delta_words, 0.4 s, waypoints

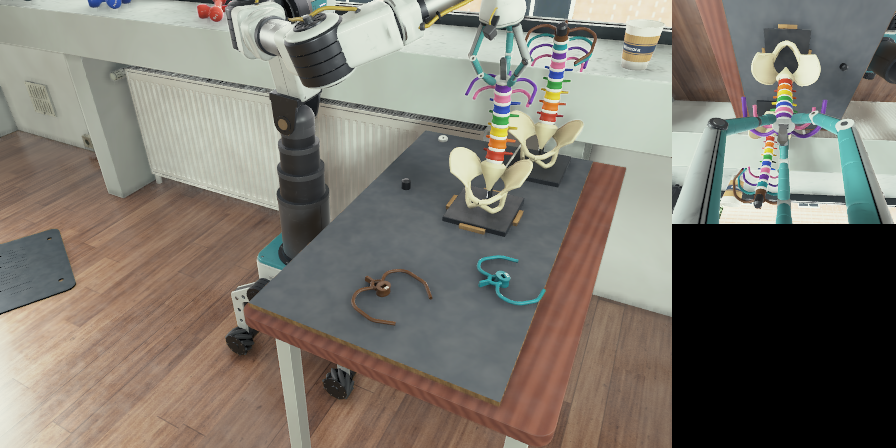R 333 374 1093, 21 92 33, -54 -17 82, 27, tips 0 -20 199, 17 10 199, -18 10 200. Base. Camera 1451, -2 55 83, 100 4 0

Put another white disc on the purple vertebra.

R down 1 away 1 open 6t500497500i503501500m497501500 B500500500
